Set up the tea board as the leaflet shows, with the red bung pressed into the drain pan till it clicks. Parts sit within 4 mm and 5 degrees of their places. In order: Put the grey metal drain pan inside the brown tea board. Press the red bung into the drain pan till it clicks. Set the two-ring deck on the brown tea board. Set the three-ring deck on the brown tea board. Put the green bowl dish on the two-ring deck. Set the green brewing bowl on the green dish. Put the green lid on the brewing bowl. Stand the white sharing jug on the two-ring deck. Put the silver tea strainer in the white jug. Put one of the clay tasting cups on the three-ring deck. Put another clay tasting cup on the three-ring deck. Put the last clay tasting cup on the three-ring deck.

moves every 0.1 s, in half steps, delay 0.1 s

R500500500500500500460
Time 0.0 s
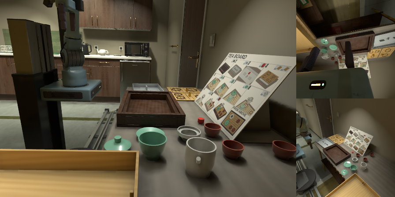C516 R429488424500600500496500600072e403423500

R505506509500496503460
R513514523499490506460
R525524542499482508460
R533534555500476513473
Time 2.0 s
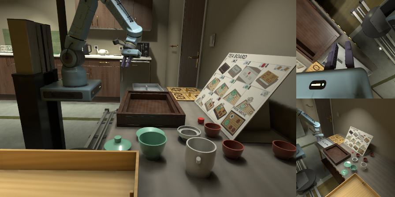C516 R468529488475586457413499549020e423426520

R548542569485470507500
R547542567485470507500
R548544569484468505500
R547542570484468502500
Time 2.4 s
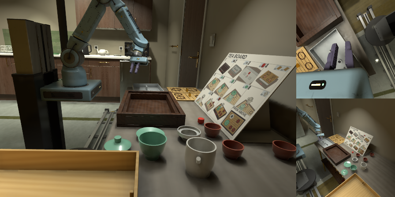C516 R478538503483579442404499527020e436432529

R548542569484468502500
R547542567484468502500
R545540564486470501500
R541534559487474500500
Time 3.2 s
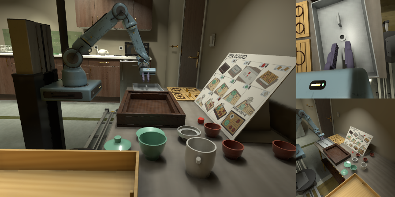C516 R496554529509565425401500488020e452449552

R507508509
R505504506
hold
hold
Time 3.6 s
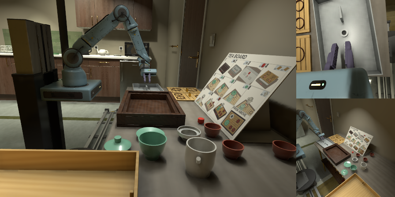C516 R497555531510565425401500487020e454451555

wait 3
R500514500497500500500
R500528500
R500536500
R502534499
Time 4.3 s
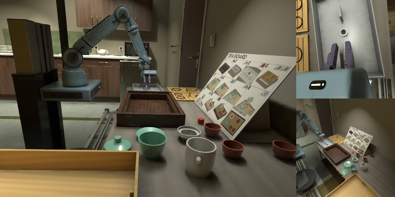C516 R497558531510564424401500487020e456454556

R503530500
R503526500
R502518499
R502514499
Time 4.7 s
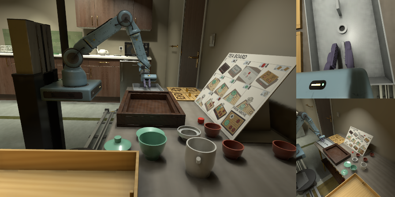C516 R498565531510564424401500487020e459458557

hold
hold
hold
R500500500498500501481
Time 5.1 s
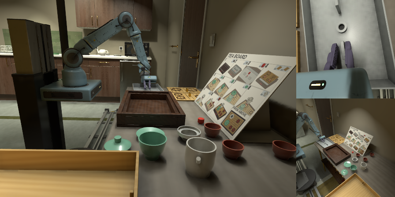C516 R498566531510564424401500487020e460460558

hold
hold
hold
hold
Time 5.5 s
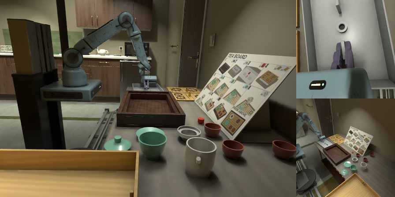C516 R498566531509564424401499487008e460460558

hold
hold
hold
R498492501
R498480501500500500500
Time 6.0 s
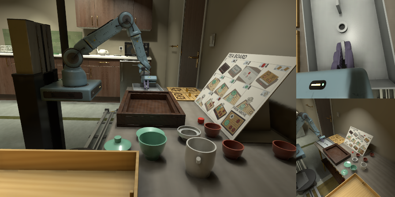C516 R498566531509564424401499487007e460460558

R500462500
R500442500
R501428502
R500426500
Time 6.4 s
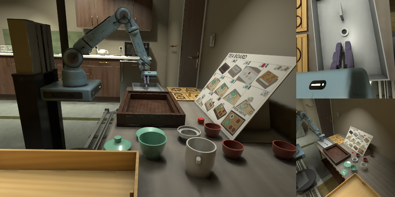C516 R498557531510564424401499487009e456454556

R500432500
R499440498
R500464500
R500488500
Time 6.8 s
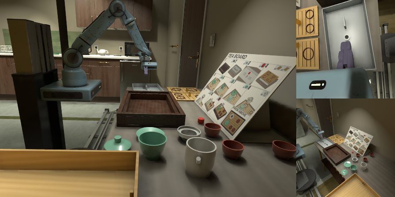C516 R498542531510564424401499487000e448445553

hold
R500500500500500500519
R498512501
R497532500
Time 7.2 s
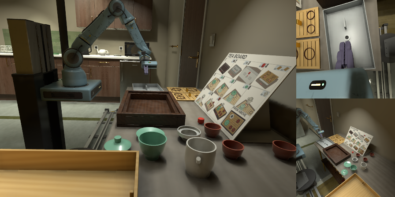C516 R498542531510564424401499487006e447444553

R497546500
R497550500
R498542501502500499500
R498528501
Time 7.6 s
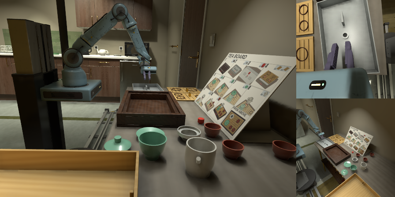C516 R497552531510564424401499487019e451449555

R498516501
R500508500
hold
hold
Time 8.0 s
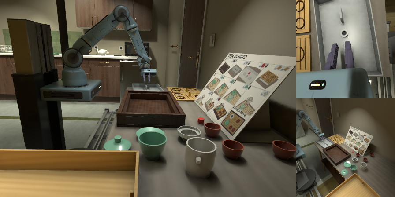C516 R497555531510564424401500487019e453451556

R500500500
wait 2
R500514500
R500528500
R501534502498502501500
R503534500
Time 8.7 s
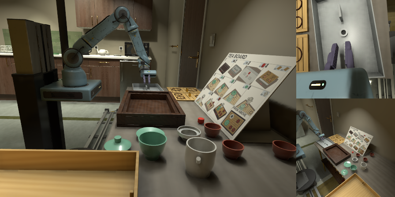C516 R497558531510564424401500487019e455453557

R503530500
R503526500
R501518502
R500514500
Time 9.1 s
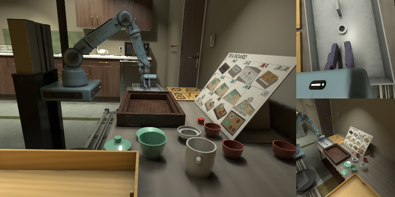C516 R497565531509564424401499488019e459459558

R500506500
hold
hold
hold
R500500500501500502481
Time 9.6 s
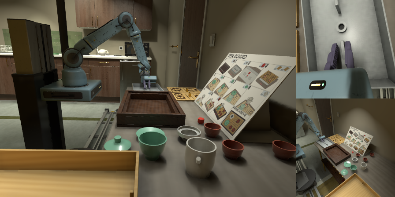C516 R498566531509564424401499488019e460460559

hold
hold
hold
R500500500500500500500
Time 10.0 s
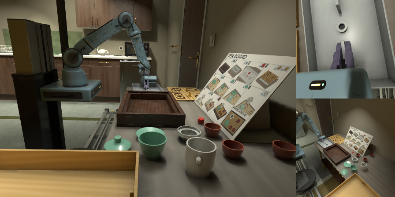C516 R498566531509564424401499488008e460460559

hold
hold
hold
R500492500
R499480498
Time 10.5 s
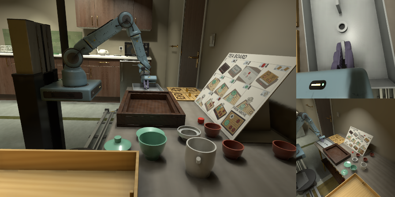C516 R498566531509564424401499488007e460460559

R499460498
R500442500
R501428502
R500424500
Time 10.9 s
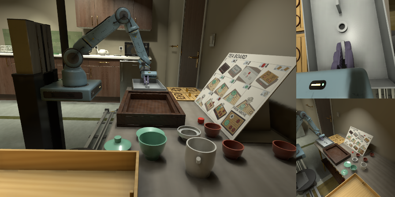C516 R498557531509565424401499488007e456454557

R499428498
R499436498
R500446500
R501456502
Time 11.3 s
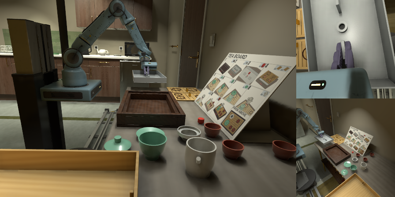C516 R498542531509565424401499488007e447445553

R501466502
R500476500
R500486500
R500494500497500500500
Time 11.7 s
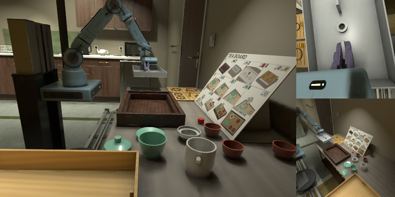C516 R498536531509565424401499488007e443441552

R500496500
hold
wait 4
B500497496
B500488486
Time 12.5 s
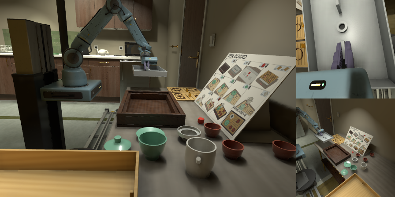C516 R498535531509564424401499488007e443441552

B500476472
B500464458
B502454445
B504445436
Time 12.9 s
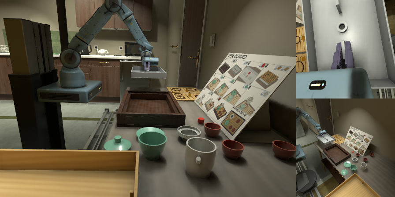C516 R498535512503564423400499495007e445441537

B507441431
B511440429
B513442429
B515447435
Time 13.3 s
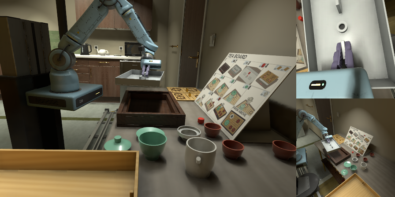C516 R495535460487564425401499516007e448441495

B516454442
B515463452
B511475466
B507486480
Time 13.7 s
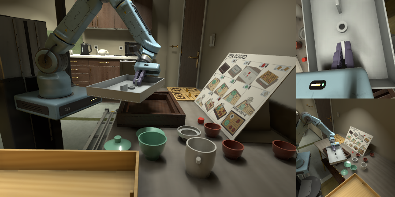C516 R488535415473565428406499534007e448441459

R500498503497500500500
hold
hold
R500498497
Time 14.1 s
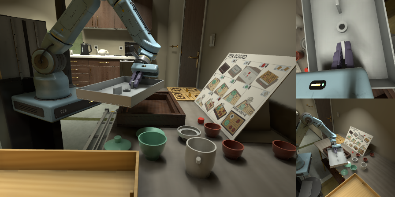C516 R486535408471564429407499537007e448441453

hold
hold
R514498489498494497500
R532496475498488494500
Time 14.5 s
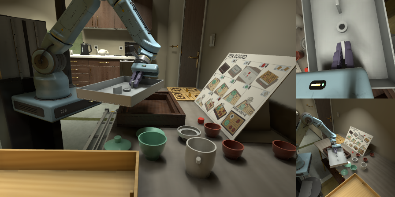C516 R486535408471564429407499537007e448441453

R548494460498480491500
R562492449496474488500
R571488445495472486500
R575486444496468485500
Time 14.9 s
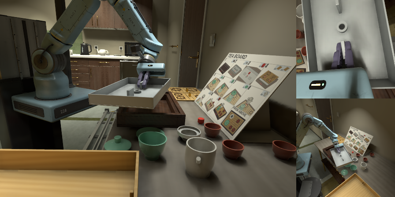C516 R496534400486565425403506523007e449441450

R571484445495468486500
R571480445493468488500
R572478449493468488500
R569476452491466489500
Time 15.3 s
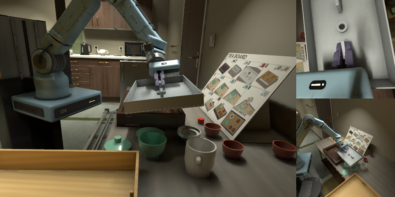C516 R513531388511563423401516499007e450443445

R564476455491466492500
R562476457492466493500
R558474457492466493500
R557474459492466493500
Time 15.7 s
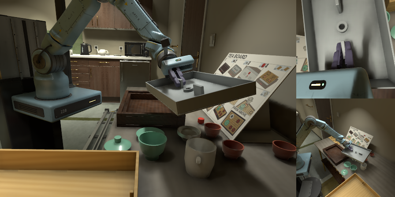C516 R527527378534558426406521473007e451445440

R555476463491466495500
R550478464490466497500
R544478466490466500500
R540480467491466502500
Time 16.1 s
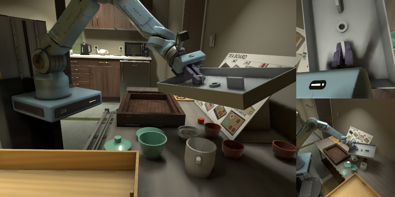C516 R540522370555553435417522448007e452448433

R537484469492466503500
R531488468492466506500
R524490469493468511500
R518494468493468513500
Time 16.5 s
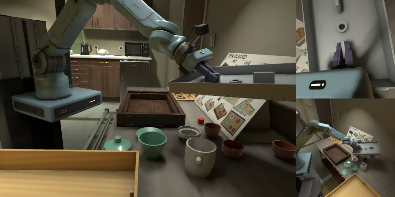C516 R547520363568552448433516427007e450451422

R517498469492470516500
R510504467494472518500
R508510471495474519500
R500512467494476522500
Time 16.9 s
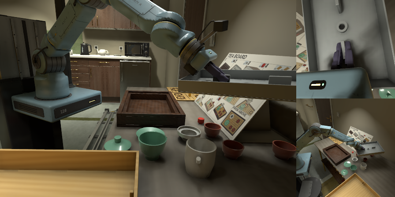C516 R551520357571559463451504413007e453456417

R498516468494478525500
R499520470494482525500
R501524472496484524500
R505528474494484525500
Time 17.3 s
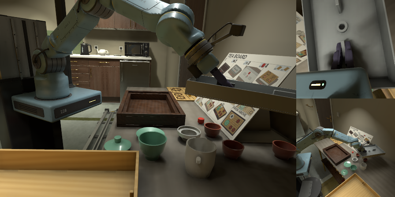C516 R551524350564571472467493406007e457465414

R515532483493488521500
R526534495492492516500
R531530507494494512500
R530524512
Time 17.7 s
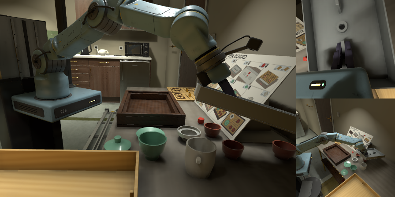C516 R554531346554581475478484404007e464479410

R524514512498498501500
R516506508
R508502504
R504498502
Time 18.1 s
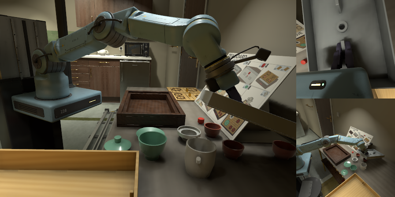C516 R559536348551582474481482404007e468488410

R501498502
hold
hold
hold
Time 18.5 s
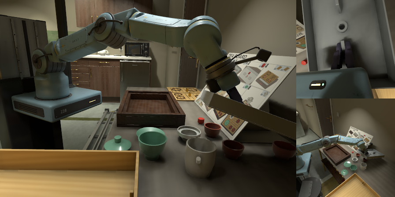C516 R559536348551582474481482404007e468488410

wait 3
R501498502
hold
hold
R500496500
hold
R500498500
R499506498
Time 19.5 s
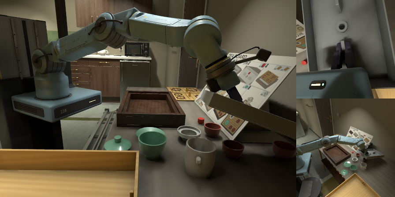C516 R559536349551582474481482404007e468488410

R497514500502500499500
R497520500
R496520498500500497500
R499518498
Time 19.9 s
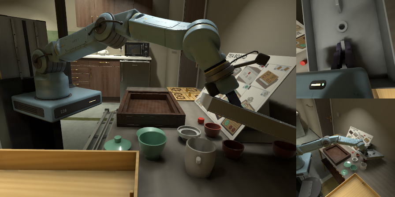C516 R559539349551582475481483403007e468488410

R499512498
R500512500502500499500
R500508500
R496504498
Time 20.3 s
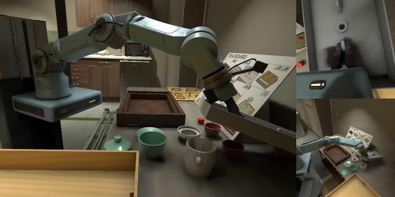C516 R559543348552582476481483403007e468489410

R488502497
R479502493
R475502491
R470502491
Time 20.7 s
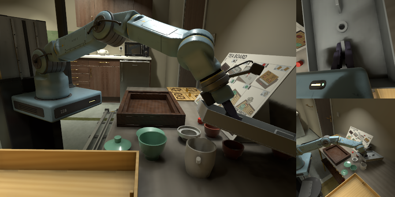C516 R557543348553581476481484403007e467486410

R466502489
R463502488
R466502489
R469502489499500506500
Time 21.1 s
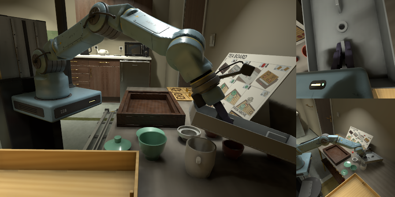C516 R550544345554581476481484403007e464480409

R470502491
R474502492
R478500494
R482500494498500507500e488490494
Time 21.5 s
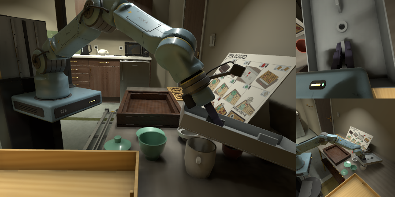C516 R544544343553581476481484403007e460475408

R482502494e489492493
R485502494e494494499
R490500497e500496503
R493488498e501494507
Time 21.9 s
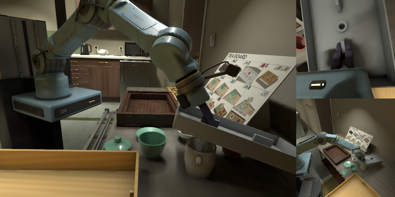C516 R541544342552582476481484403007e458473406

R496474498e499490511
R500458500e496484511
R501450502e493480511
R501454502500500497500e492482506
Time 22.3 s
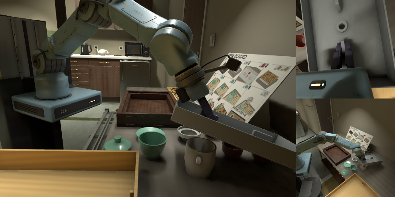C516 R540539341550583476481483403007e458471407

R501464502e492486503
R500480500e496492501
R500492500500500497500e498496501
hold
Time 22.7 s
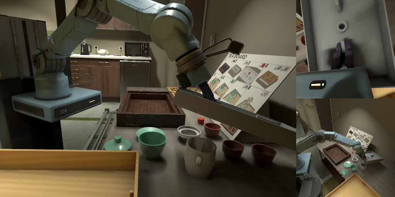C516 R540532342551583476481483403007e457469408

hold
R486492495499500496500
R472484494501502494500
R461470505500506487500
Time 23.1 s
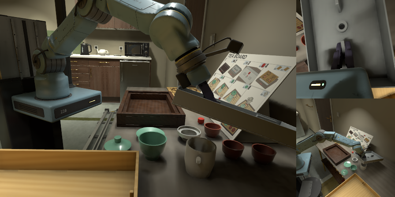C516 R539532341552582476481484403007e456468408

R466460521501508479500
R479458539502512473500
R501464553504516472500
R518472562504520472500
